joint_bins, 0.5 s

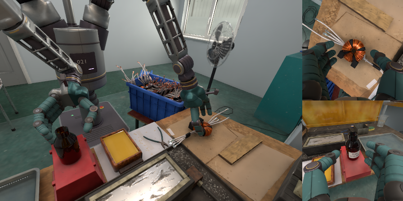R joints 14 80 6 126 9 -104 68, 671 -185 180, 91 -25 -33, -26 -97 0, 99, tips 0 -64 232, 37 63 234, 0 63 234, -37 63 234. L joints -9 77 -42 82 4 4 119, 834 442 73, 33 33 -88, 54 -83 -11, 136, tips 0 84 232, 37 -80 234, 0 -80 234, -37 -80 234. Torso joints 139. Camera 1150 -168 558, -69 52 -51, 57 82 6

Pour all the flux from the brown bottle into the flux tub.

130 127 126 105 125 151 125 111 128 130 128 128 126 128 128 126 128 128 126 128 132 137 129 119 131 127 128 157 128 125 128 128 131 128 128 131 128 128 131 128 128
